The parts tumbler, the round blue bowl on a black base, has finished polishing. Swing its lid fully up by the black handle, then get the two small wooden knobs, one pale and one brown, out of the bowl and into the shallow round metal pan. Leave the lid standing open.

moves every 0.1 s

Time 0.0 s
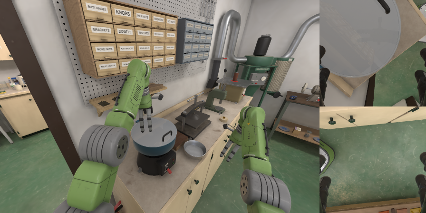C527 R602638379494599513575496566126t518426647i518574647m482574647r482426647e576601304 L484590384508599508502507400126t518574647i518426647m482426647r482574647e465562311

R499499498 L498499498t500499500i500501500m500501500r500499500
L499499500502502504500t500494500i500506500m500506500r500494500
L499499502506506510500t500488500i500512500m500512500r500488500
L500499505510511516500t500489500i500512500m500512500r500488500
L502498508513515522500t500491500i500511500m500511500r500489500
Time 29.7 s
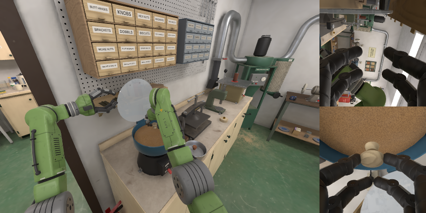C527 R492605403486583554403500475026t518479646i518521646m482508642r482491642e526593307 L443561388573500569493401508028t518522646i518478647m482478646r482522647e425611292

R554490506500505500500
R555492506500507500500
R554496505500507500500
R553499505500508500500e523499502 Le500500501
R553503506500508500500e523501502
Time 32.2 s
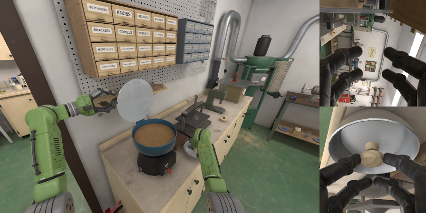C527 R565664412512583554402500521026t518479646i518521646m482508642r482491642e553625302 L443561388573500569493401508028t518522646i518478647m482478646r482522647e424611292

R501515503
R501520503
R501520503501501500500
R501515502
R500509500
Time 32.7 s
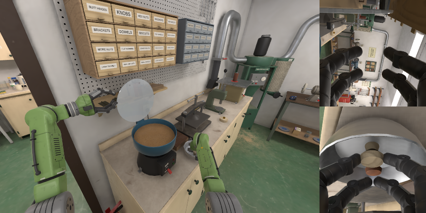C527 R565674415512583555402500522026t518479646i518521646m482508642r482491642e553627303 L443561388572500569493401508028t518522646i518478647m482478646r482522647e424611292

R501505499
R500502498t500507498i500491498
R501501498t500502499i500497499
Rt500499500i500501500m500501500r500499500
R501500499t500498500m500502500r500498500
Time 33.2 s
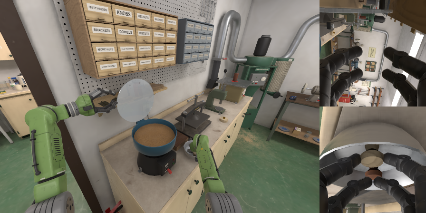C527 R565676415512583555402500522028t518478646i518522646m482508642r482491642e553627303 L443561388573500569493401508028t518522646i518478647m482478646r482522647e424611292

Rt500498500i500502500m500503500r500497500
Rt500498500i500502500m500503500r500497500
Rt500495500i500506500m500509501r500491501
Rt500493500i500507500m500516503r500485503
Rt500495500m500516503r500484503
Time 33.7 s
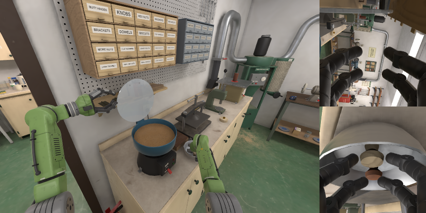C527 R565676415512583555402500522039t518472646i518527646m482517643r482483643e553627303 L443561388573500569493401508028t518522646i518478647m482478646r482522647e424611292

Rm500512503r500488503
Rm500507502r500493502
hold
hold
R500489495t500496500i500504500m500505500r500495500
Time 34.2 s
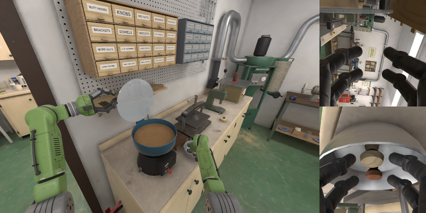C527 R565675415512583555402500522045t518470646i518530646m482530647r482470647e553627303 L443561388573500569493401508028t518522646i518478647m482478646r482522647e424611292

R499478491t500495500i500505500m500506500r500494500
R499466486
R500459480
R503456475
R506457472
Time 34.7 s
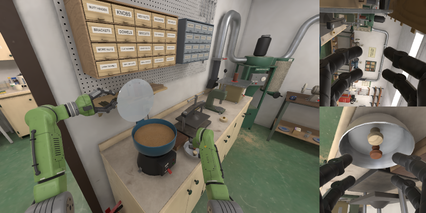C527 R565658407512582555402500522054t518465646i518535646m482535647r482465647e553628297 L443561388573500569493401508028t518522646i518478647m482478646r482522647e424611292

R510461469
R514465466
R519470464
R522475464
R522482470
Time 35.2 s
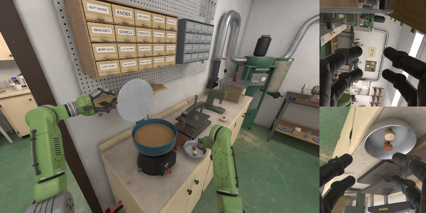C527 R573641389512582556402500522054t518465646i518535646m482535647r482465647e556628288 L443561388573500569493401508028t518522646i518478647m482478646r482522647e424611292

R517489478
R510495488
Re502492498
hold
hold
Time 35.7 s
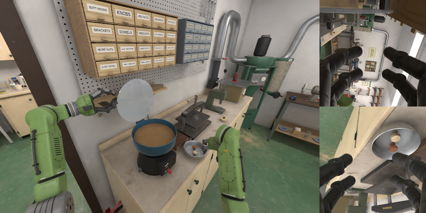C527 R578638384512583555402500522054t518465646i518535646m482535647r482465647e558627285 L443562388573500569493401508028t518522646i518478647m482478646r482522647e424611292

hold
hold
hold
hold
hold
